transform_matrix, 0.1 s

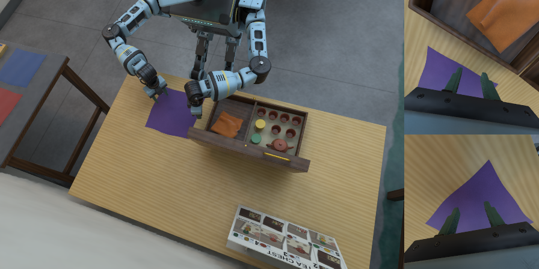R 558 -100 53, 4 8 -100, -86 50 1, 56. L 596 137 82, 0 -1 -100, 95 31 -1, 43. Base. Camera 1070 459 1222, -30 -22 -93, -33 94 -11
right matrix: -0.502 -0.864 0.036 0.558 -0.861 0.503 0.080 -0.100 -0.087 0.009 -0.996 0.053; gripper: 0.056
left matrix: -0.310 0.951 -0.003 0.596 0.951 0.310 -0.007 0.137 -0.006 -0.005 -1.000 0.082; gripper: 0.043
base: 0.000 0.000 0.000

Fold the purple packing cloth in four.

right matrix: -0.386 -0.922 0.007 0.566 -0.921 0.386 0.058 -0.106 -0.057 0.016 -0.998 0.049; gripper: 0.055
left matrix: -0.208 0.978 0.000 0.595 0.978 0.208 -0.003 0.120 -0.004 0.000 -1.000 0.069
